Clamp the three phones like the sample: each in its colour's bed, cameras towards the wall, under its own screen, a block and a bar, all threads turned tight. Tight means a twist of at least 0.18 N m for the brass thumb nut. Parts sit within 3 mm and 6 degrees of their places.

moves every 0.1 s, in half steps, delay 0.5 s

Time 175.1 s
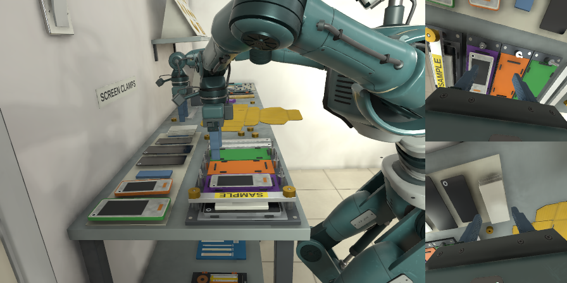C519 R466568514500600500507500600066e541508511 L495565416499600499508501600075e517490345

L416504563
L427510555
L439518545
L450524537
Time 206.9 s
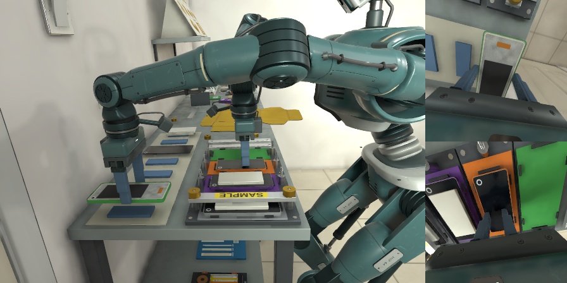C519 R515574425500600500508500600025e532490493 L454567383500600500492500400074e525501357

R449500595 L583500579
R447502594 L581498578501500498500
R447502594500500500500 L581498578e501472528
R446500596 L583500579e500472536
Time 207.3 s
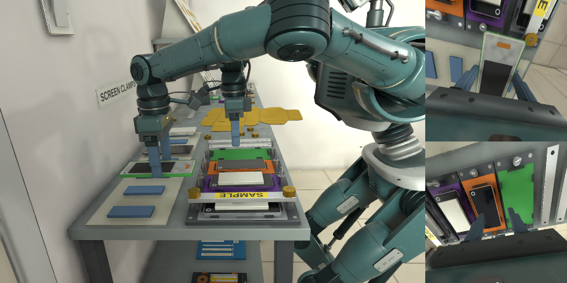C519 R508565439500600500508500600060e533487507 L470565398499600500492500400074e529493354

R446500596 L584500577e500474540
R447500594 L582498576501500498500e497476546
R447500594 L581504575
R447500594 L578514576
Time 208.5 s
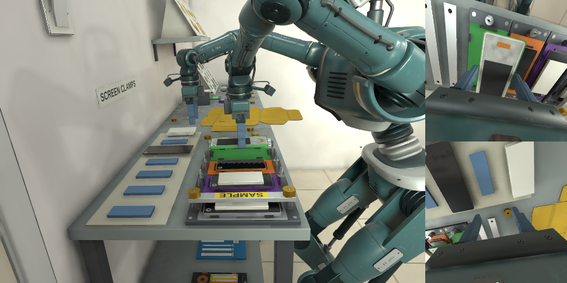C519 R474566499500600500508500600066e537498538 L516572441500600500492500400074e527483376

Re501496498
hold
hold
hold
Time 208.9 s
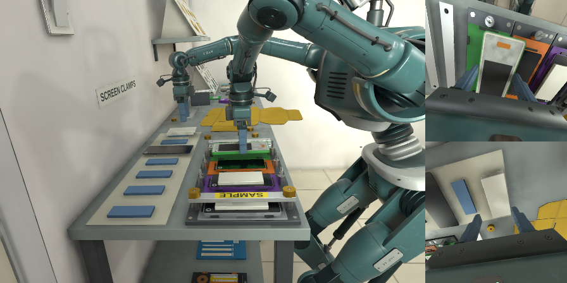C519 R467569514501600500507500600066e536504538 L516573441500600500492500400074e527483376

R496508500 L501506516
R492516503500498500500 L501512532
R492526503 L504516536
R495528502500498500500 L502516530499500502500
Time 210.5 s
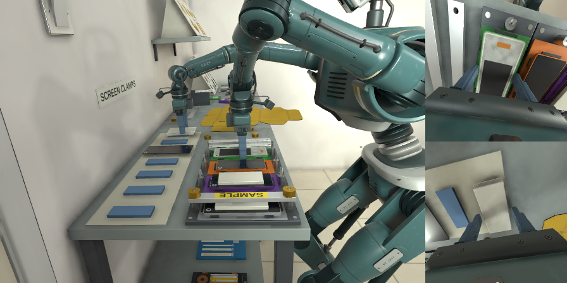C519 R465579515500600500505500600066e534508537 L516581449499600500492500400074e524487386

hold
L500500500
R500500500499500502493
R500500500499500502504
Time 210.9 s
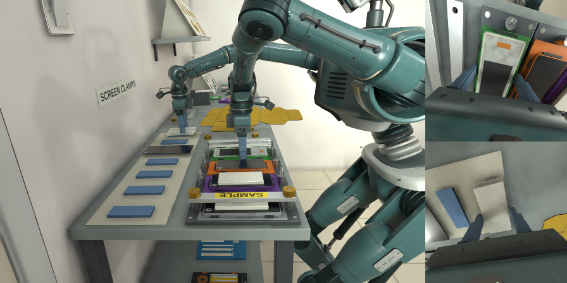C519 R465579515500600500505500600054e534508537 L516581449499600500492500400082e524488386

R500500500500500500500
hold
R501484498 L500486500
R500458500 L500458500
R506436488 L494432490
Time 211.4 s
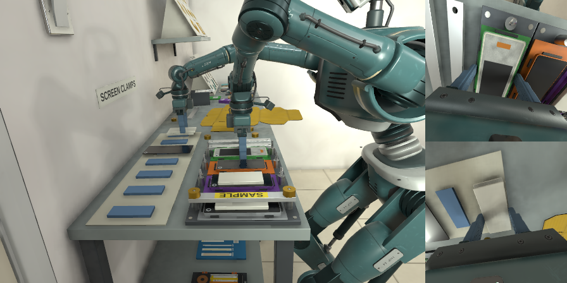C519 R465579515500600500505500600053e534508537 L516581449499600500492500400082e524488386

R520428465 L481420472e524466458
R533444440 L463432450
R546472420e507460490 L448458431
R552494408e505468487 L437482416
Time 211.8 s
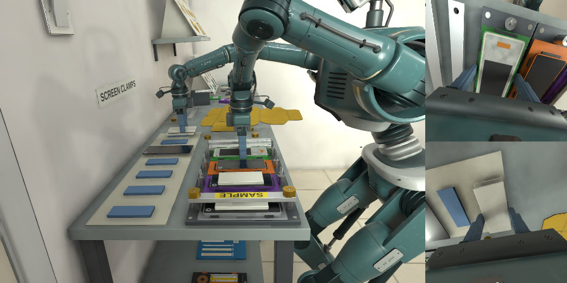C519 R465576515500600500505500600053e535506537 L516578449499600500492500400082e524486385

R554500404500502500500 L433490412
R554500404 L434492410
R555500407 L436490411
R553498406 L434490410499500502500
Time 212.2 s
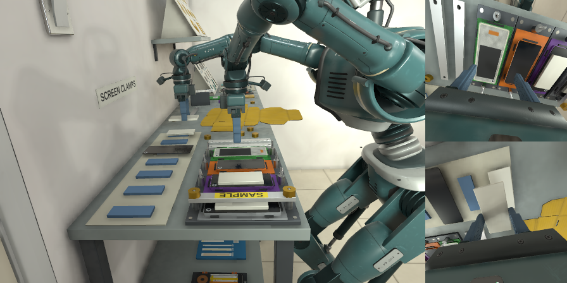C519 R471565503500600500505500600053e537498537 L509564440499600500492500400082e529481373

R553500406 L435488413
R554500404 L433488412e511514465
R554500404500502500500 L433488412e510512471
R553498406 L435488413e506518476
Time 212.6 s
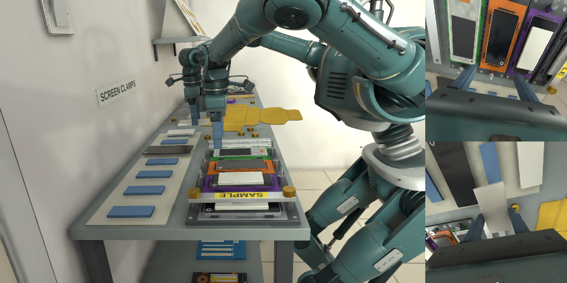C519 R482565483499600500506500600053e537493532 L495562421500600500492500400082e531485359

R553500406 L435490413e499532475
R553500406 L442492421e497532480
R553500406 L452492435499500502500
R555502407498502499500 L471494460
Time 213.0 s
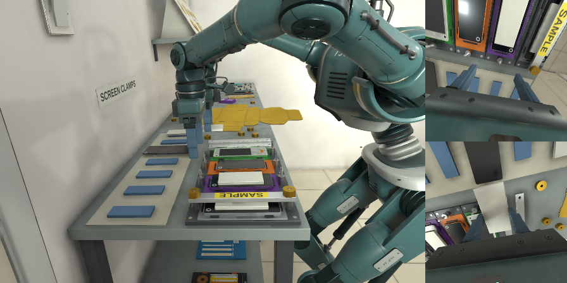C519 R494565463500600500507500600053e535490522 L482559402500600500492500400082e534489350

R552504408e502492422 L489498483
R542516423e502500431
R526534453500500500500
R513536480 L499500502
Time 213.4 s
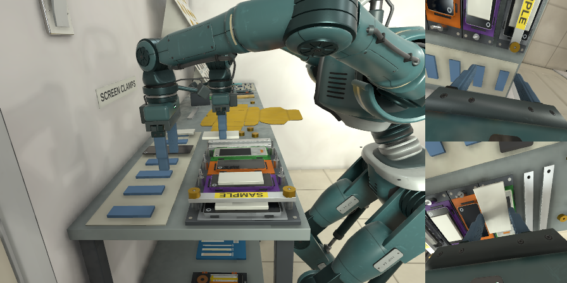C519 R503565445500600500507500600053e533488512 L471557387500600500492500400082e533494347

R503520495
hold
hold
hold
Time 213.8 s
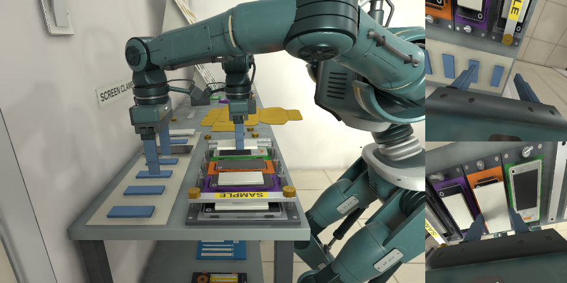C519 R514568427500600500508500600053e533488495 L468557383499600500492500400082e533495346

hold
R499506502
R499514502
R500520500
R500522500
R500520500
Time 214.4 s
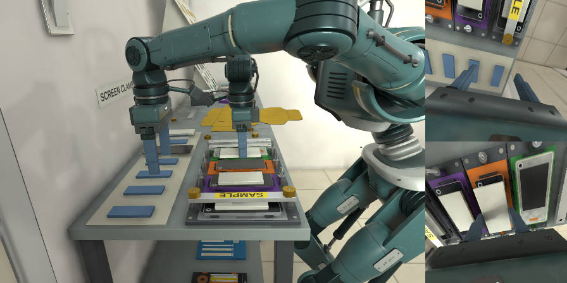C519 R514571426500600500508500600053e532489494 L468557383499600500492500400082e533495346

R500520500
R500516500
R500510500502500501510
R500504500500500500509
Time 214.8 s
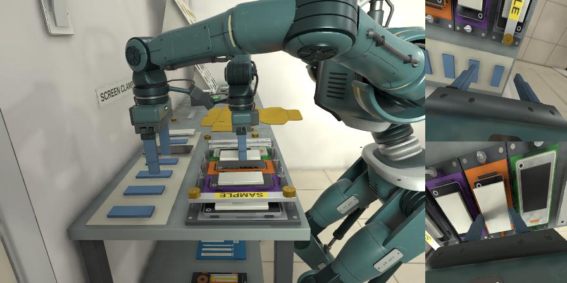C519 R514574426500600500508500600053e531491493 L468557383499600500492500400082e533495346

R500500500500500500500
R500500500
hold
hold
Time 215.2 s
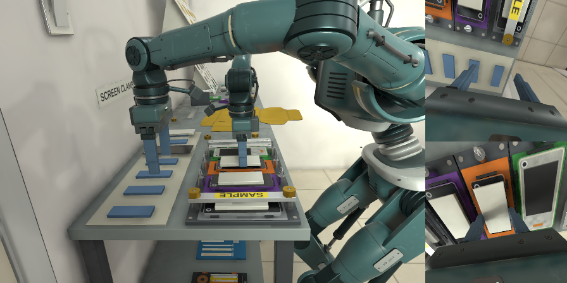C519 R514578426500600500508500600053e531492492 L468557383499600500492500400082e533495346

hold
hold
R500496500
R500476500
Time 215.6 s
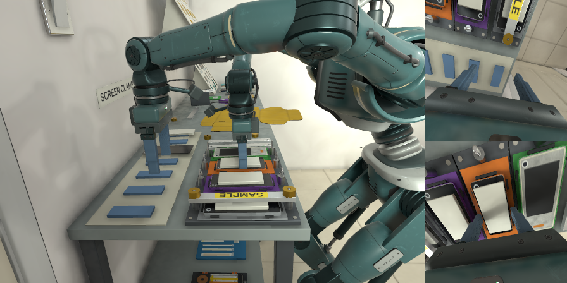C519 R514578426500600500508500600062e531492492 L468557383499600500492500400082e533495346

R500452500
R500428500
R500416500
R500424500
R500444500
R500470500
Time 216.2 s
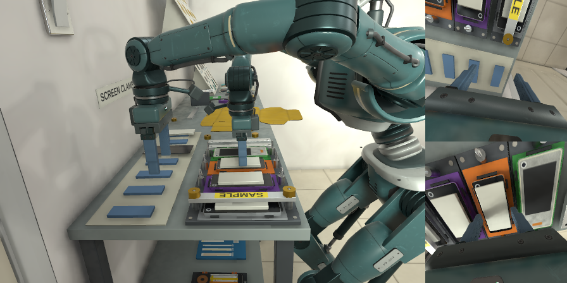C519 R514575426500600500508500600062e531491493 L468557383499600500492500400082e533495346

hold
hold
hold
B500499502
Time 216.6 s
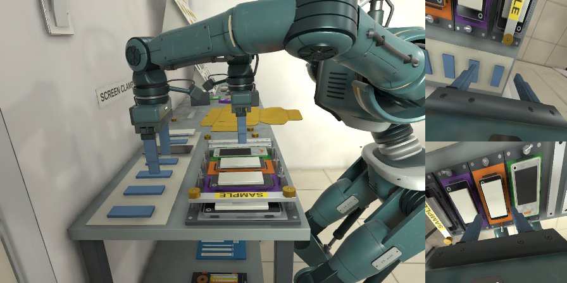C519 R514559426500600500508500600062e534485495 L468557383499600500492500400082e533495346

B499494508
B498487516
B498480524
B498474531
B497469537
B497466541
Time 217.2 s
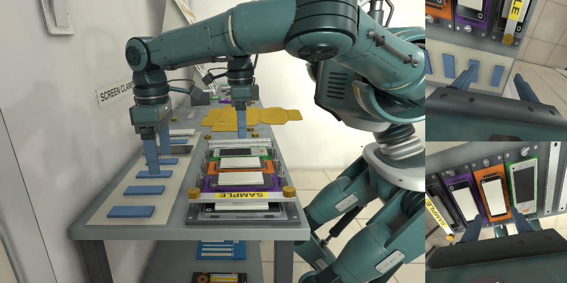C519 R514557426500600500508500600062e535483496 L468557383499600500492500400082e533495346

B497465542
B497465542
B497467540
B497471536
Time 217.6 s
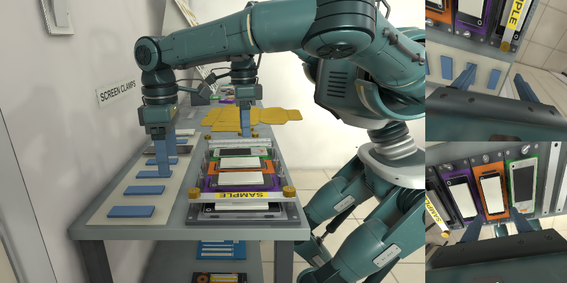C519 R517557428500600500502500600062e533483498 L474557382499600500499500400082e541495349

B498475531
B498480525
B499487517
B499494508
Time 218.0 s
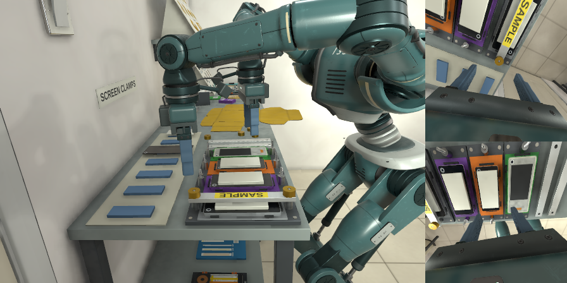C519 R521557431500600500489500599062e529483503 L484557380499600500511500401082e555495356

hold
hold
hold
hold
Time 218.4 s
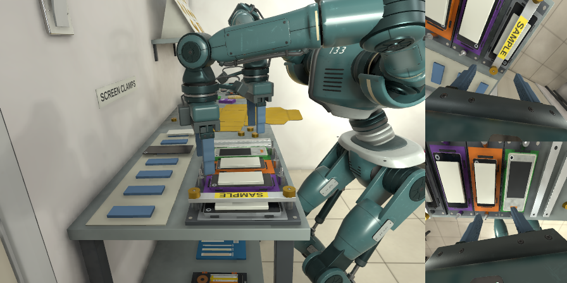C519 R525557434500600500479500598062e525483506 L493557380499600500521500402082e567495363

R486502522500502500517 L504502527500502500460
R472504546500504500500 L509502556500504500460
R459506571500506500500 L513502585500508500460
R453506584500508500500 L516504600500508500466
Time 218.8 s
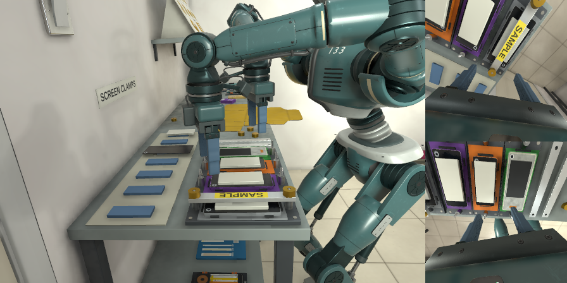C519 R525557434500600500479500598062e525483506 L494557379499600500522500402082e567495363

R447506590500508500500 L517504608500508500500
R446508592500508500500 L518504610500510500500
R447508590500508500500 L519504608501510498500e473482540
R445508589500508500500 L519506608503508499500e470482545
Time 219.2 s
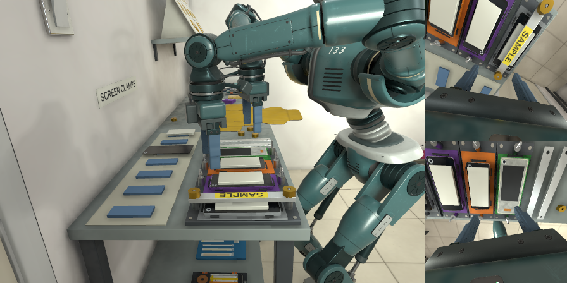C519 R520558443500600500481500598079e523483515 L495557389499600500519500402065e566494364

R440508586502508501500 L517504608501508498500
R433508578503508499500 L517504608500508500500
R422510561501510498500 L519506608500508500500
R409512541500512500500 L519504608502508501500
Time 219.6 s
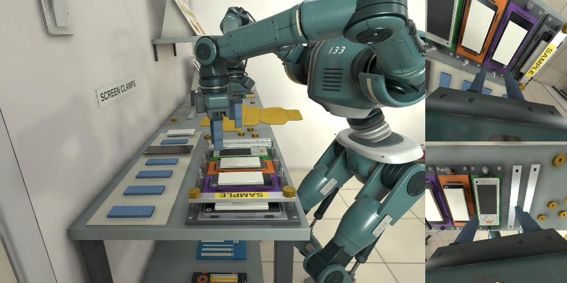C519 R509559462500600499487500599079e520484533 L499558412499600499512499401040e560490371

R402512515502514501500e485522481 L517504608503510499500
R400512489502514501500e480526451 L518504606501510498500
R401512469500512500500e477532430 L518506606501508498500
R407514459499512502500 L517506608501508498500
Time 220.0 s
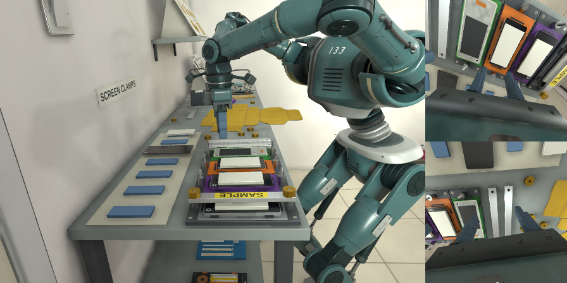C519 R497561477500600500492500600079e520486544 L502559432499600499507499400040e555488380

R410522456499512502500 L516504609503510499500
R420534459499510502500 L517504603502510501500
R448546471499506502500 L514504586500508500500
R478546482 L510502564
